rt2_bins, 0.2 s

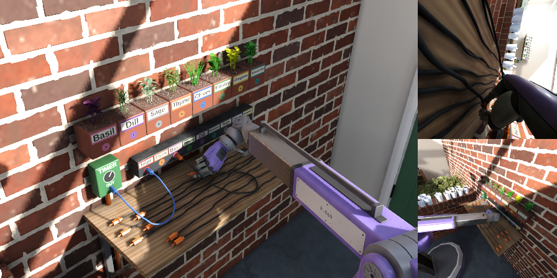R 769 -116 30, 67 43 -60, -57 82 -4, 0, tips 15 35 122, 16 63 122, 7 32 74, -8 28 67, -17 31 58. Base. Camera -41 696 878, 58 -62 -53, -73 -68 0

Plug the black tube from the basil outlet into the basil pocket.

0 127 128 133 128 128 128 254 128 128 128 128 128 128 128 129 127 128 129 127 128 128 128 128 128 128
